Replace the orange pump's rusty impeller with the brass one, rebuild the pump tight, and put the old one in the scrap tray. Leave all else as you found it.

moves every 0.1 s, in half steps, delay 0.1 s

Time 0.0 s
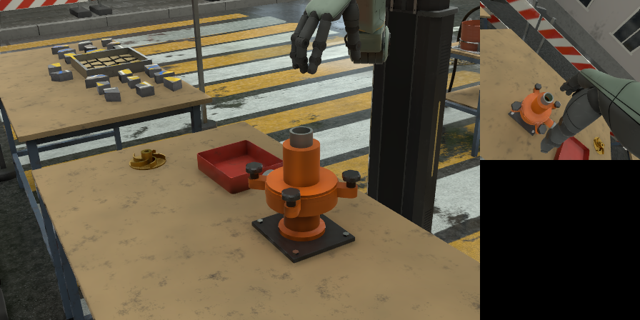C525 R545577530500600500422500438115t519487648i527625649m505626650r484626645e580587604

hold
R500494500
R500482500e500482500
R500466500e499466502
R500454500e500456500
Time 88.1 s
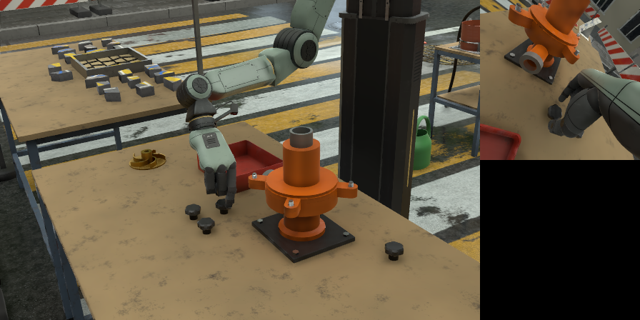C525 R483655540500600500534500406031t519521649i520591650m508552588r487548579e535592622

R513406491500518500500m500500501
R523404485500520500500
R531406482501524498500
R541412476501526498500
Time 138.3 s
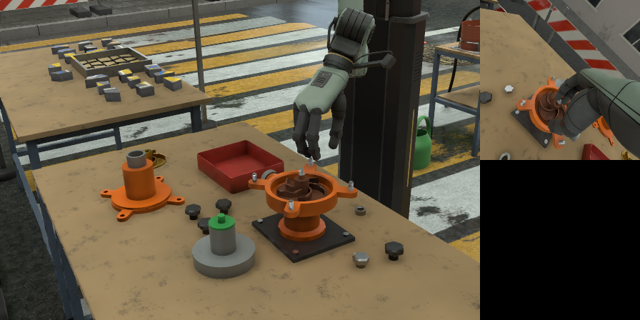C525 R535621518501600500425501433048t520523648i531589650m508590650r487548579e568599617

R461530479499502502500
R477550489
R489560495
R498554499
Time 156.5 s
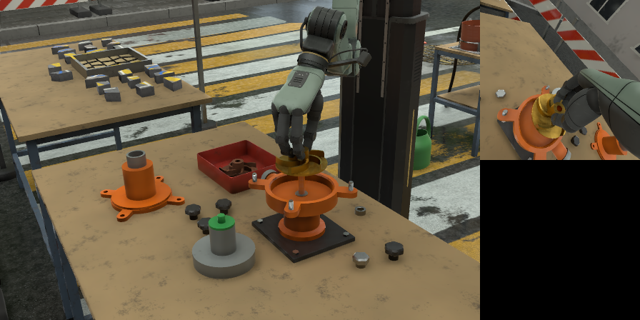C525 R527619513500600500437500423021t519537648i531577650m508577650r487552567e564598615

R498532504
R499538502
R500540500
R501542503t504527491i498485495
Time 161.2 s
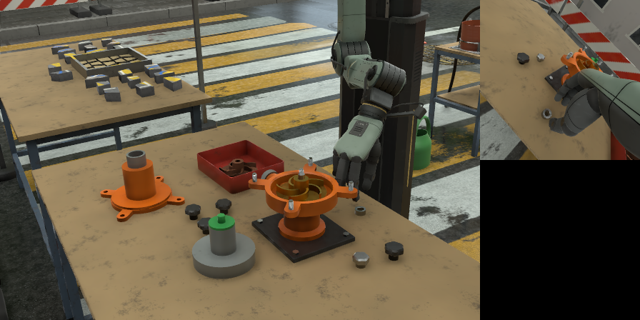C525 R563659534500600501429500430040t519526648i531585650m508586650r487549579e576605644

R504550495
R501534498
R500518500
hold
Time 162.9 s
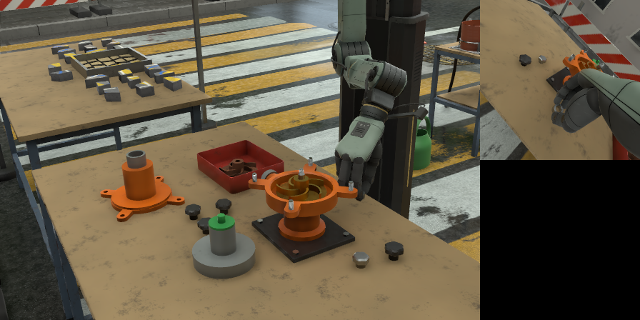C525 R562650532500600500431500428017t520540647i530576649m508576648r487550569e576605643

R470408483500490500500m500495499r500501499
R456412476502490501500
R445422471502492501500t501510498i499494499m500495499
R436436466500492500500t502511497
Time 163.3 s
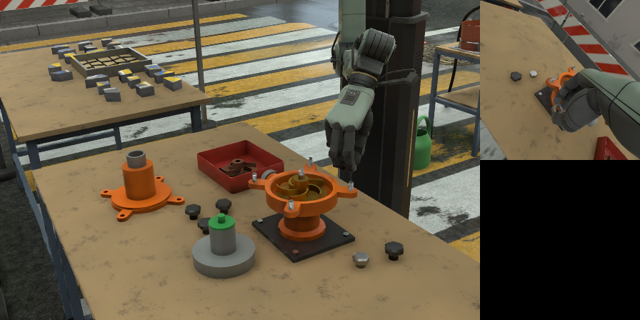C525 R553631527500600500436500423017t520539647i531575649m508576649r487551568e574604634

R426450459500490500500i499494499m500494498
R417458455500490500500
R417468457500492500500t501512497i499493498
R425482461499494502500
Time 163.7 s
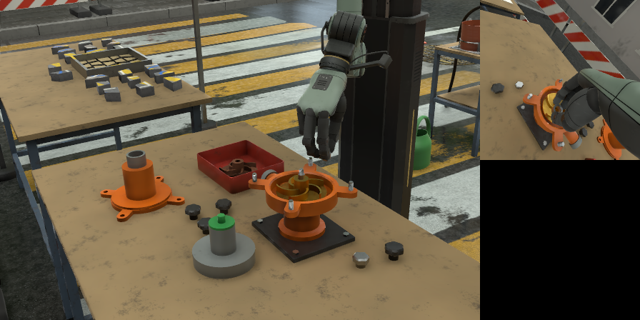C525 R538622519500600500441500419016t521540647i531575650m508575649r487551568e569601624

R443500470499496502500
R467516481
R484520492500498500500t500504499i500496500m500497500
Ri500497500m500497500
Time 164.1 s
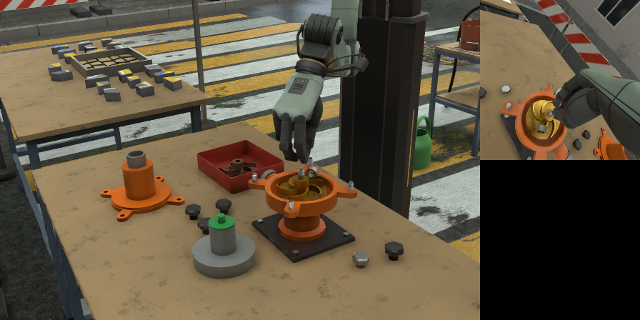C525 R527623514500600501444501417000t522551645i530569648m508570647r487551568e564598617

R500502500t498489504i501504502m500503503r500497512
Rt498493503i501503501m500503502
Rt498491503i501504501
Ri500503501
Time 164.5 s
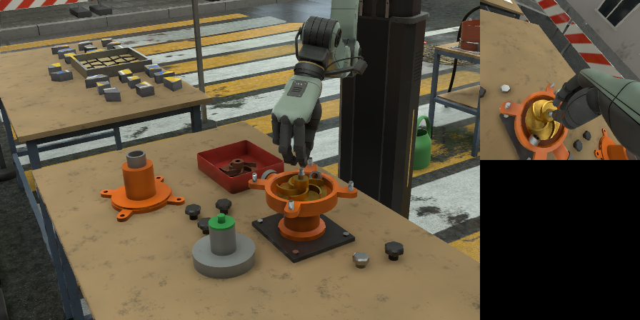C525 R527624514500600500444501417008t520543648i531570649m508571649r487548579e564598617

Rt500489502i500512503m500495496
Rt500477503i498528504m499482479
Rt500460502i492541501m499479457
Rt500457498i492537497m502488452
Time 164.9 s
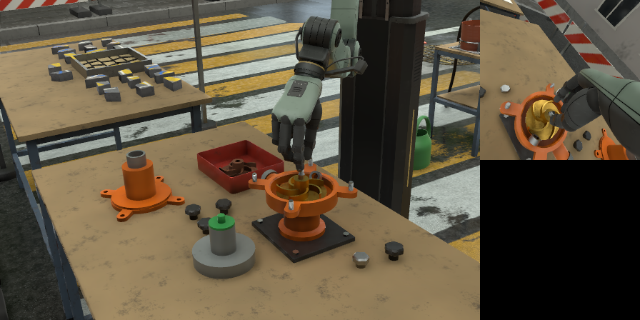C525 R527624513500600500444500417037t519519652i528599654m507553626r487548580e564598617

Rt501469496i494525495m501500464
Rt500483496i495512496m500503482
Rt500493498
hold
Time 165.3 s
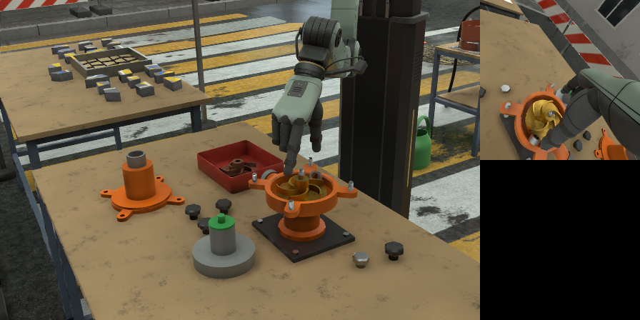C525 R527624514500600500444500417080t519488648i520622649m508553590r487548580e564598617

hold
hold
R500500500500494500500t500508501i500496501
R500500500500488500500t500512501i500492501
R499500502501482498500t500514501i500490500
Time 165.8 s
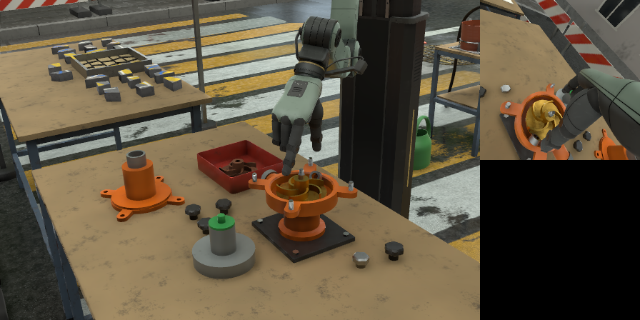C525 R527624513500600500447500415075t519492648i520619650m508553589r487548580e563598617

R501500503501478498500t500512500i500493499
R503498504499474497500t500511500
R504500506498474499500t500511500i500496499
R505500507500474500500t500511500i500493500
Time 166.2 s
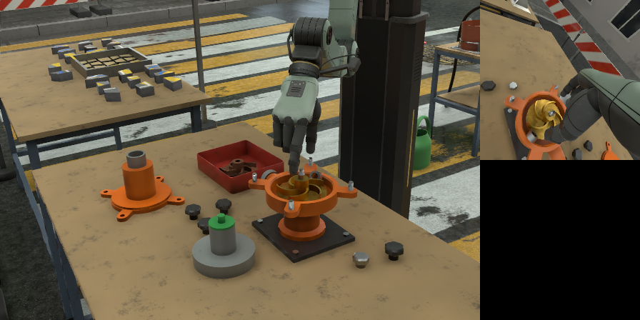C525 R527624514501600500462501407055t520507649i520609650m508553589r487548580e562599619

R507500508501474498500t500511500i500491500
R507500508501476498500t500510500i500490500
R506500510501476498500t500509500i500489500
R506500510499474497500t500509500i500489500
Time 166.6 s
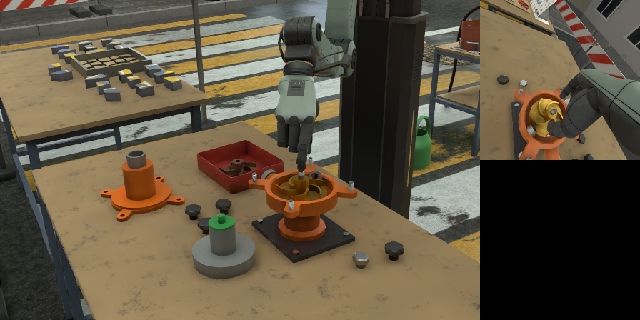C525 R529624516501600501481501402036t519520649i520598650m508553589r487548580e560599619

R506500510499474497500t500508500i500489500
R506500510501474498500t500507500i500489500
R506500510500476500500t500500499i500497500
R508500511500476500500t501506499i501492499m500500498r500500498
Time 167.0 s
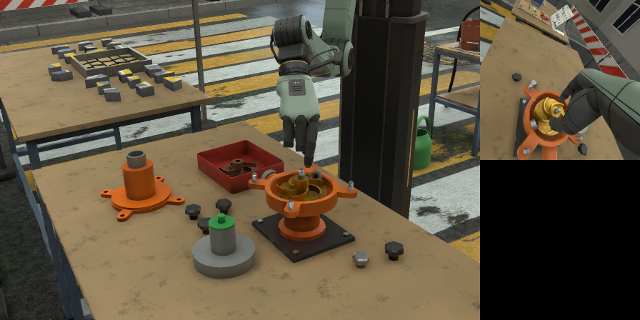C525 R530624518502600501501501400020t519529649i520585650m508553589r487548580e558598620

R508500511501474498500t500500501i500497500m500500501r500500501
R507500508501474498500t500499500m500500501r500500501
R506502510501474498500t500505499i500492499m500500499r500500499
R507504508501476498500t500502500i500498500m500500501r500501500
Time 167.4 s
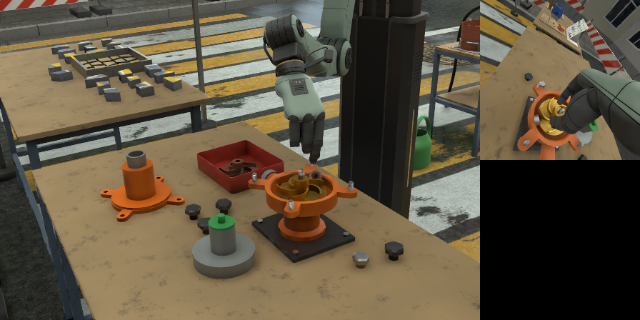C525 R532624520502600502520501402018t520530649i520582650m508553589r487548580e557598619

R507506508501476498500t500501500i500501500m500500501r500500501
R507508508501474498500r500500501
R505508507501474498500
R504510506499476497500
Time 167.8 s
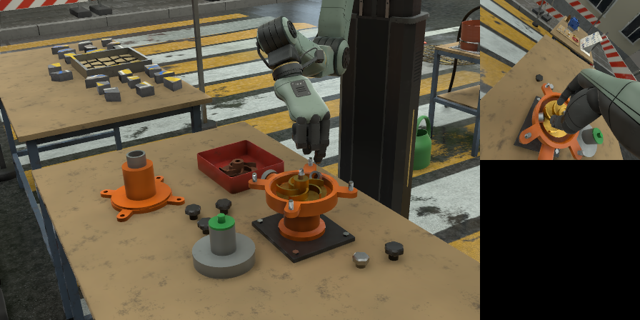C525 R534626522503600503539501408016t520532648i520581650m508553590r487549580e555597617

R502510505499474497500
R503510504501474498500
R503508504500476500500
R500508500500476500500
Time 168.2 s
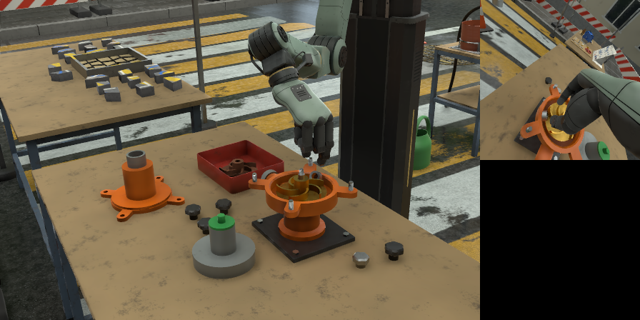C525 R534627523504600503555501416016t520532648i520581650m508553590r487549580e553596615

R500508500501474498500
R500506500501474498500
R500504500501476498500
R500504500500480500500
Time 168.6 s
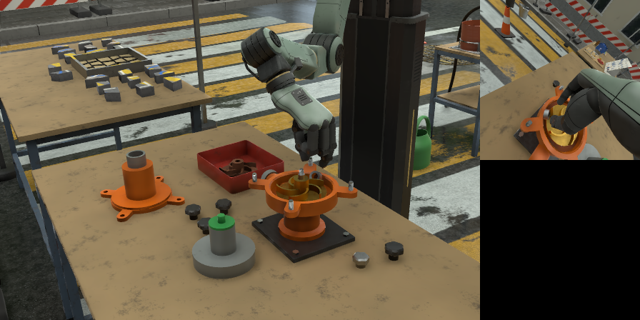C525 R535629523504600504571500430016t520532648i520581650m508553590r487549580e549592610

R500500500500486500500
hold
hold
R500500500500500500500
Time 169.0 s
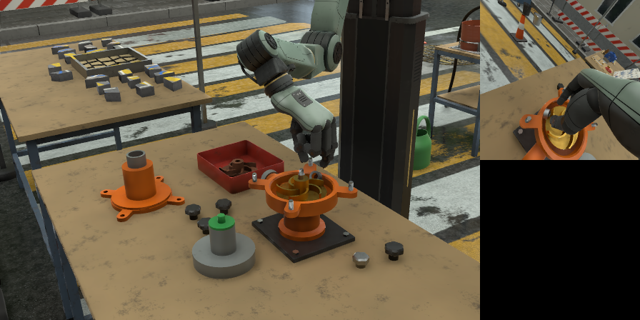C525 R535629523503600504577500436016t520532648i520581650m508553590r487549580e548591609

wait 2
R500504500
R500510500
R501512503500498500500
R501510503
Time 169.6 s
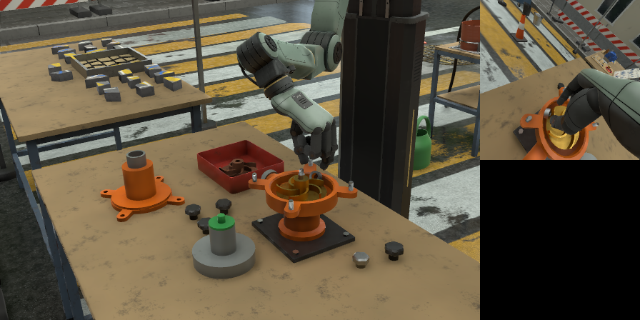C525 R535631523503600504577500437016t520532648i520581650m508553590r487549580e548591609

R501510503
R503510504
R503510504
R502510501
